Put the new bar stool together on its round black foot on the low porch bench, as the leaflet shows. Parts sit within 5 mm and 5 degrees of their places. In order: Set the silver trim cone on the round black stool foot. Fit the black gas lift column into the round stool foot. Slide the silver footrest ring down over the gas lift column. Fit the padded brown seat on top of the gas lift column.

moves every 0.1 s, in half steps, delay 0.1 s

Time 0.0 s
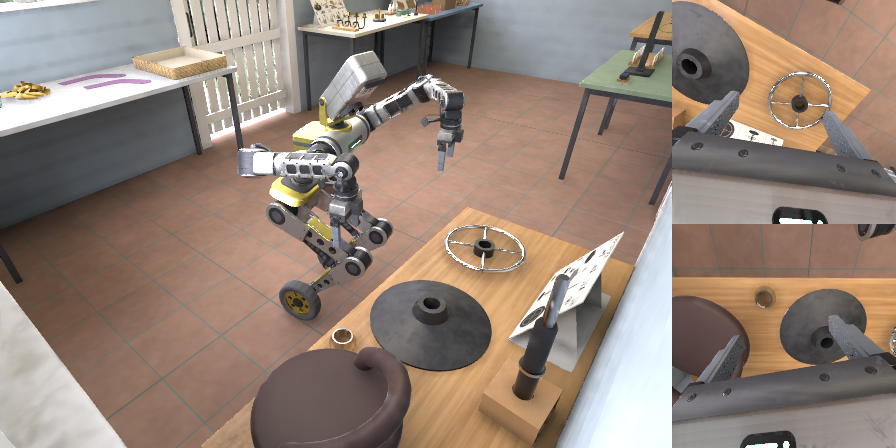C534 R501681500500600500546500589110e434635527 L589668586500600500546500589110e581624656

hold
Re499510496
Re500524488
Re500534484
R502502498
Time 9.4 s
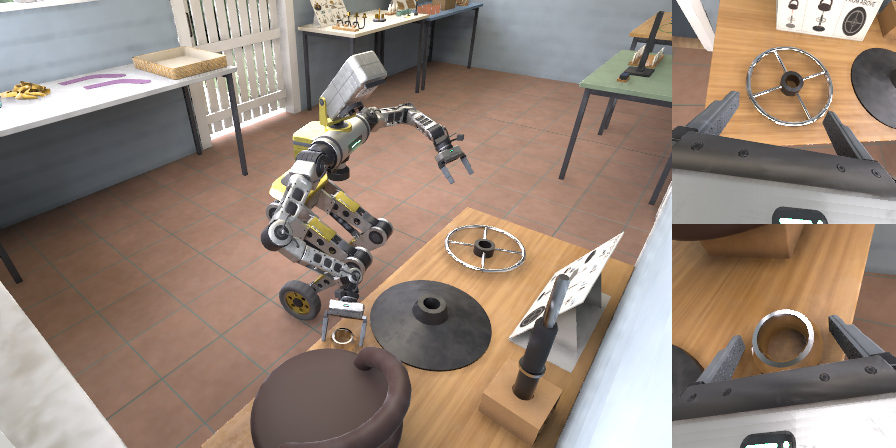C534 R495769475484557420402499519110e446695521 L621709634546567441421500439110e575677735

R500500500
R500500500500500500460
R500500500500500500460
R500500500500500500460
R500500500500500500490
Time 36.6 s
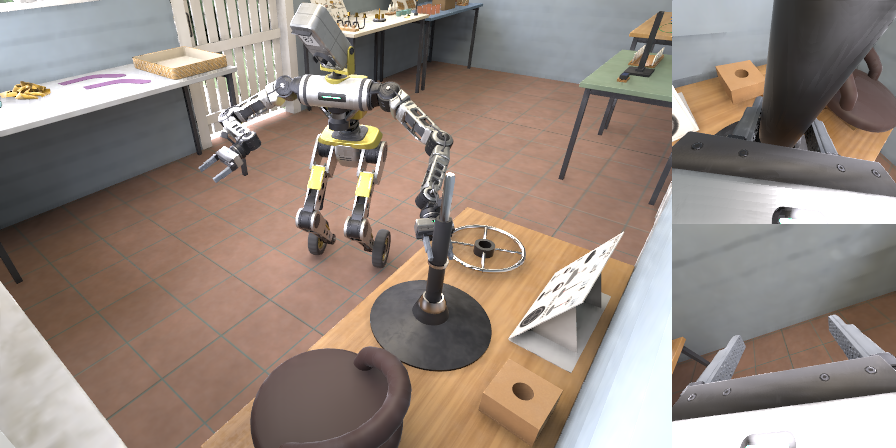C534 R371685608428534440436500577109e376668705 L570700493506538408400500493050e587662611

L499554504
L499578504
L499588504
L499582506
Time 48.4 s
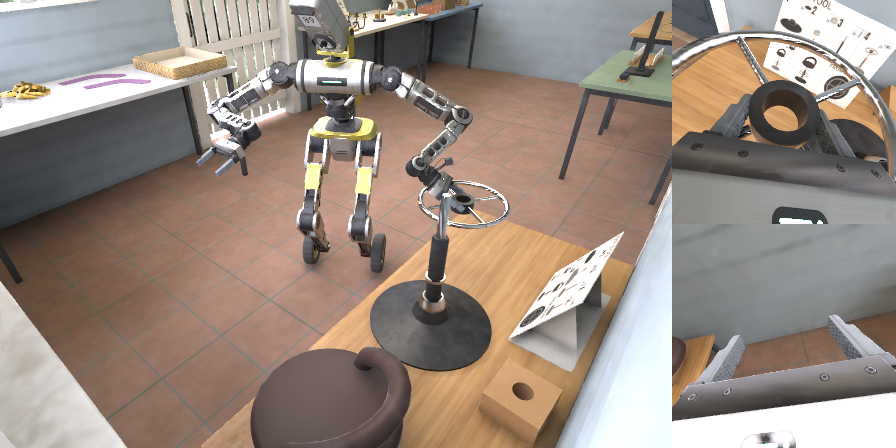C534 R382667580438534430425500567109e374650681 L609701571579553469464500407079e610650640

R500498502 B513500525
L498494500
R497498504 L496494499
R497500504 L496496499
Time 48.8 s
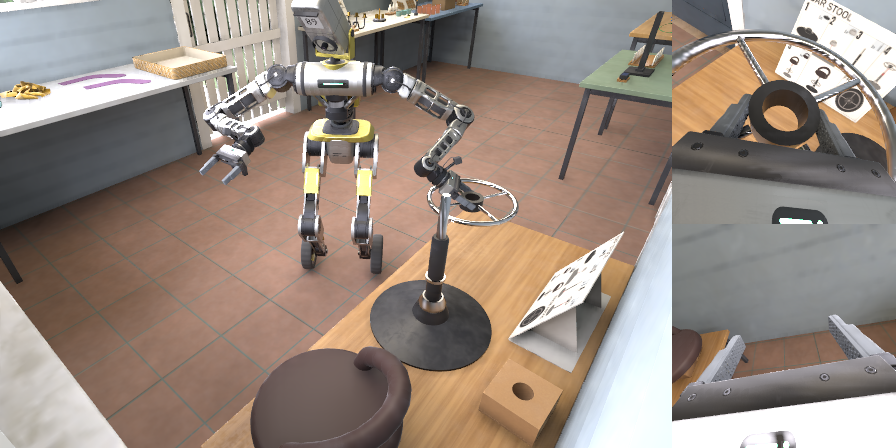C534 R389667568442534426421500562109e374650663 L616701574581553475470500404079e613650643

hold
hold
hold
L491486495500506500500
L482470485500512500500
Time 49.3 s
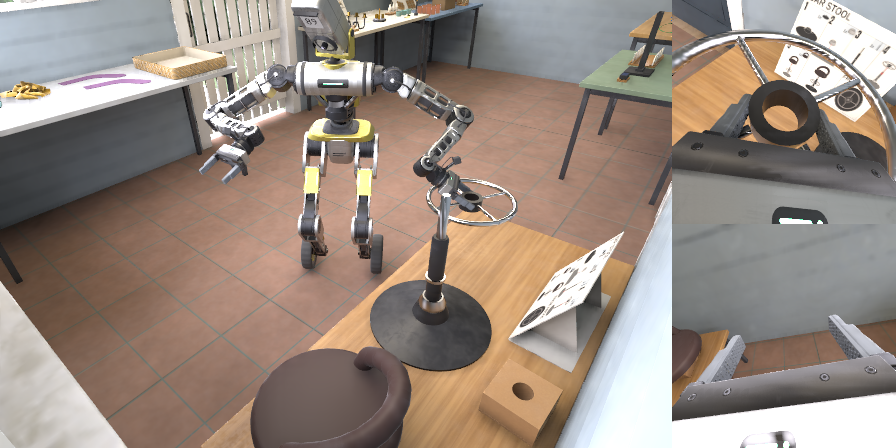C534 R388667569442534426421500562109e374650664 L615701574581553475470500405079e612650643

L470446473500520498500
L461426462498528498500
L460412458498532500500
L462406460500534500500
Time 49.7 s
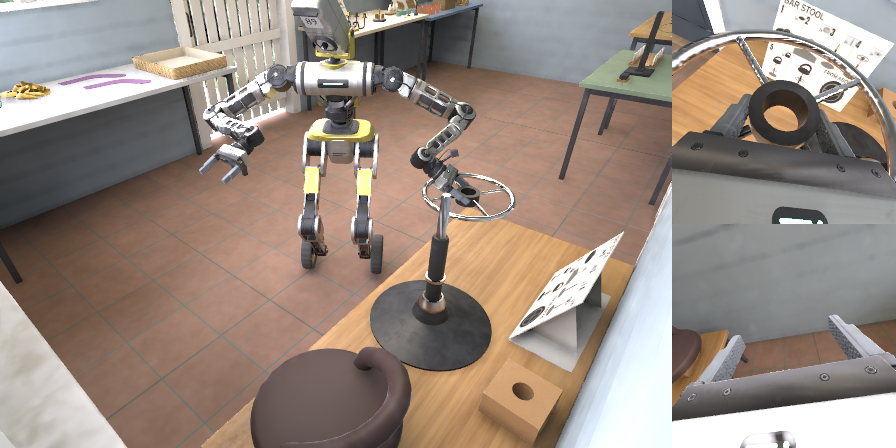C534 R388667569442534426421500562109e374650664 L609690568576553463456500410079e614646642

L469406463500532500500
L477408466498530500500
L486412472498526498500
L491416478498522498500
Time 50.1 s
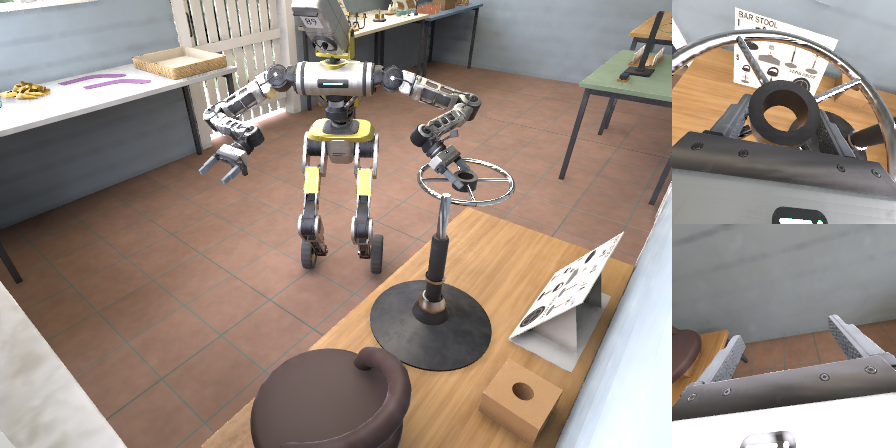C534 R388667569442534426421500562109e374650664 L603673561566554447437501422079e617636641

L494424483498520500500
L496430483498518500500
L492436483498516500500
L483442479498518500500
